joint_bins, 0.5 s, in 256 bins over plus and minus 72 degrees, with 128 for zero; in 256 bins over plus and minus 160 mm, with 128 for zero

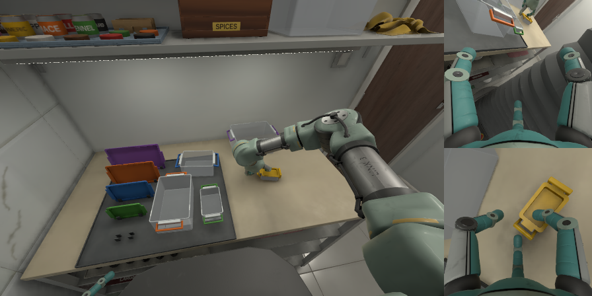R joints 89 26 -124 90 83 -92 -65, 590 -274 50, 36 -48 -80, -90 4 -43, 57, tips 0 -36 147, 31 18 147, -32 18 147. L joints -58 25 31 138 -90 67 -118, 182 219 112, 52 -79 -32, -9 -43 90, 142, tips 0 82 147, 71 -41 147, -71 -41 147. Torso joints 456. Base. Camera 106 -13 639, 73 -12 -67, -17 -99 0

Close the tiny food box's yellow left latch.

126 128 128 126 126 129 127 102 128 128 128 128 128 128 128 128 128 128 128 128 128 128 128 128 255 128 128 128 128 128 128 128 128 128 128 128 128 128
